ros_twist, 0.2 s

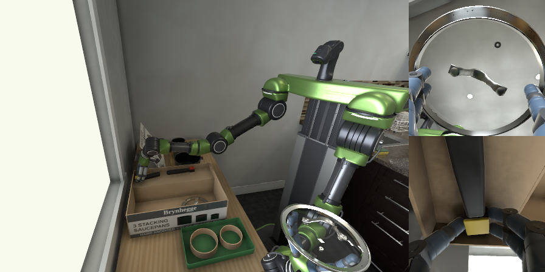R 822 -405 131, 34 -1 -94, 2 100 0, 26, tips 0 -22 145, 12 21 147, -12 21 147. L 514 370 365, 0 0 100, -17 99 0, 122, tips 0 72 147, 12 -67 149, -12 -68 149. Base. Camera 923 515 768, -44 -80 -40, -88 47 3

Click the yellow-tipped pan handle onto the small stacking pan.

right_twist: {linear: {x: 0.000, y: 0.000, z: 0.000}, angular: {x: 0.00, y: 0.00, z: 0.00}}
right_gripper: {position: 0.009}
right_thumb: {thumb_x: 0.000, thumb_y: 0.077, thumb_z: -0.044}
right_index: {index_x: 0.000, index_y: -0.066, index_z: -0.028}
right_middle: {middle_x: 0.000, middle_y: -0.065, middle_z: -0.030}
left_twist: {linear: {x: 0.000, y: 0.000, z: 0.000}, angular: {x: 0.00, y: 0.00, z: 0.00}}
left_gripper: {position: 0.126}
left_thumb: {thumb_x: 0.000, thumb_y: 0.000, thumb_z: 0.000}
left_index: {index_x: 0.000, index_y: 0.000, index_z: 0.000}
left_middle: {middle_x: 0.000, middle_y: 0.000, middle_z: 0.000}
cmd_vel: {linear: {x: 0.000, y: 0.000}, angular: {z: 0.00}}
